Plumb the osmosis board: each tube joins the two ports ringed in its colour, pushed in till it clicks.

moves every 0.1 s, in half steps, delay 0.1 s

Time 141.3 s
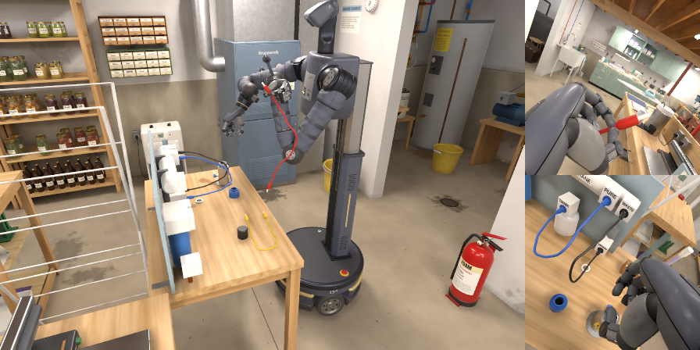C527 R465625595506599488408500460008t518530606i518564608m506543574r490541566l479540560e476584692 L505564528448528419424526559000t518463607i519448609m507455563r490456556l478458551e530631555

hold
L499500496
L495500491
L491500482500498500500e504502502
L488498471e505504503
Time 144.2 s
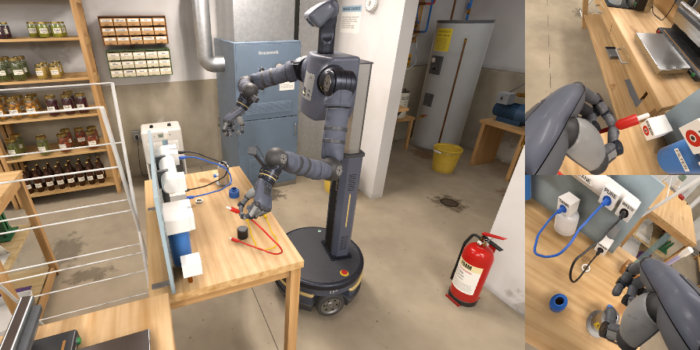C527 R465625595506599488408500460008t518530606i518564608m506543574r490541566l479540560e476584692 L479648456431573495470478593000t518462607i519448608m507455563r490456556l478458551e564636529

L485612487526502472500e461482472
L476602486523502474500e449478471
L470586485519502475500e441472470
L466570486516500478500
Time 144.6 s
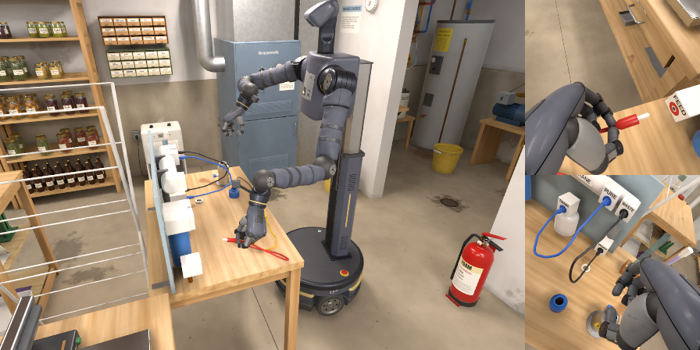C527 R465625595506599488408500460008t518530606i518564608m506543574r490541566l479540560e477584692 L475671453447584510466468589000t518462607i519448608m507455563r490456556l478458551e554632523

L466554486512500483500
L469540489507500487500
L478524492505500491500
L486512495503500495500
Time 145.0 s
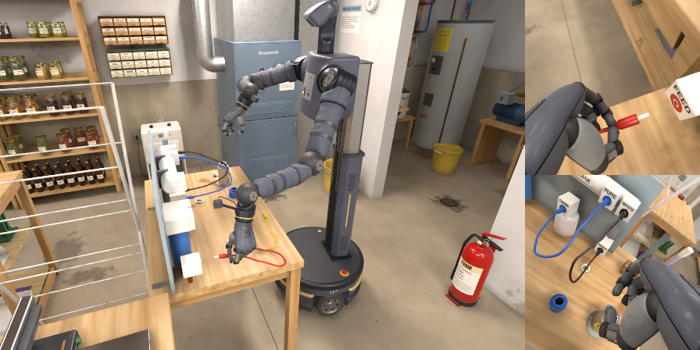C527 R465625595506599488408500460008t518530606i518564608m506543574r490541566l479540560e477584692 L468680451456588516463466586000t518462607i519448608m507455563r490456556l478458551e542624518

Lt503479485i505520484
L500500500t502483489i504517488m500499499r499500499l500500499
Lt501487492i503513491r499500498
Lt501488493i503511492r500500499
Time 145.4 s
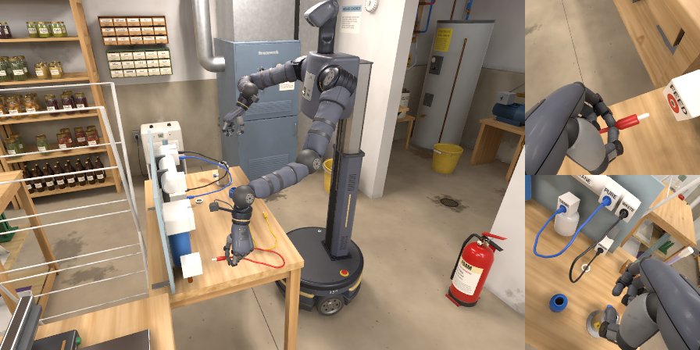C527 R465625595506599488408500460008t518530606i518564608m506543574r490541566l479540560e477584692 L468681450457589517463465586000t518463607i519448609m507454562r490456555l478458550e540623518

hold
L493500498500500497500l500500501
L487498493502500493500m500501501
L479494489503500488500
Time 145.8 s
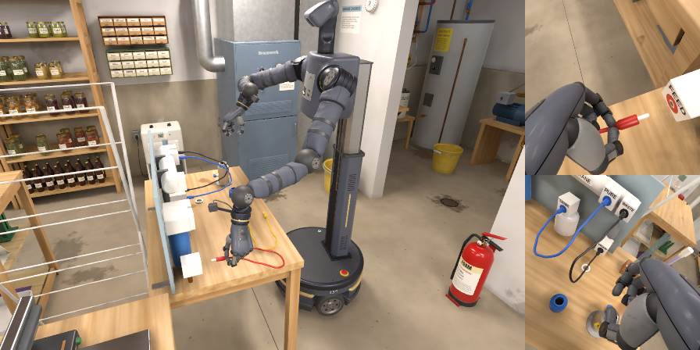C527 R465625595506599488408500460008t518530606i518564608m506543574r490541566l479540560e477584692 L466681450459589518462466586000t518463607i519448609m507454562r490456555l478458550e537621516

L472494487505500483500
L470494485505500486500t501487493i503513492r500500501
L476494488503500490500
L481496492t501485491i503515490
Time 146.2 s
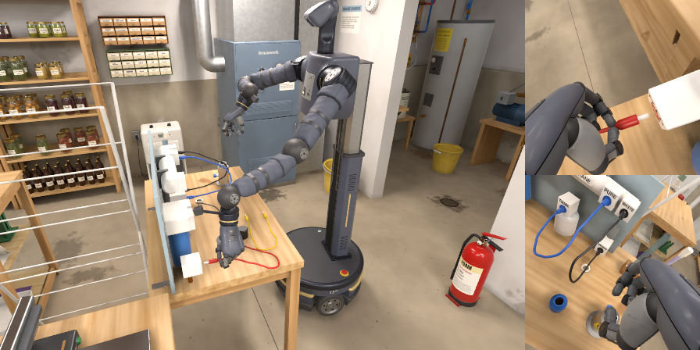C527 R464625595506599488408500460008t518530606i518564608m506543574r490541566l479540560e476584692 L461680447468593520459467585000t518463607i519448609m507455563r490456556l478458551e525607511

L486498495i503514490
L492498499502500499500t501488493i502512492r500500499
L494498499
Lt501487492i502513491
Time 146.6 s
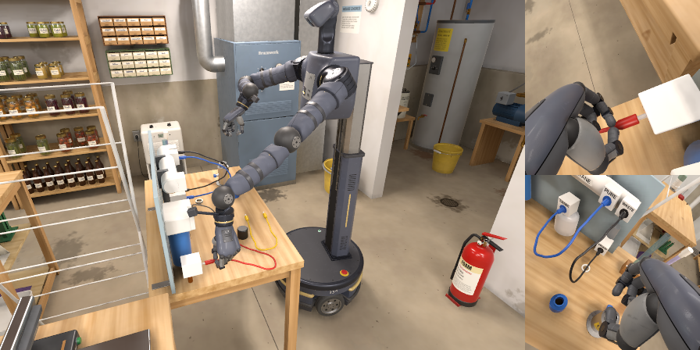C527 R465625595506599488408500460008t518530606i518564608m506543574r490541566l479540560e476584692 L459680446469593521458467585000t518463607i520448609m507455563r490456555l478458551e519596508

Lt501485491i502515490l501500500
Lt502482489i503517488
Lt502480487i504518486
Lt503479485i505520484
